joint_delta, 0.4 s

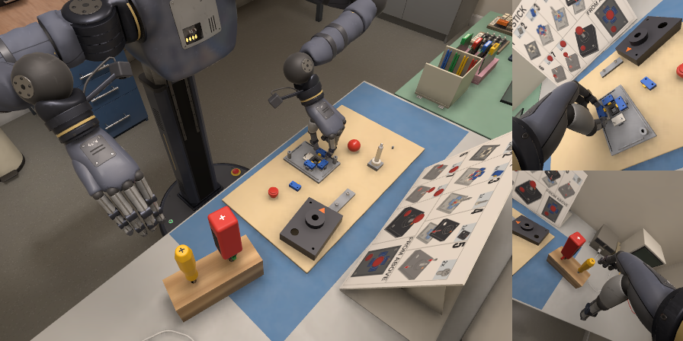R joints 81 95 -64 130 -100 72 -143, 420 -380 1111, 0 0 -100, 100 0 0, 96, tips 15 -12 123, 21 106 124, 4 106 125, -13 107 122, -28 104 102. L joints 72 37 -98 124 30 -84 93, 461 87 898, 0 1 -100, -100 1 0, 11, tips 16 -29 124, 15 -66 126, 6 -45 63, -10 -42 56, -22 -42 51. Torso joints 725. Base. Camera 819 -462 1585, -48 42 -77, 70 71 -5

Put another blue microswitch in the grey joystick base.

L497508496505490512495489t502480493i504522492m500501500r500500500l501501501 B500500500
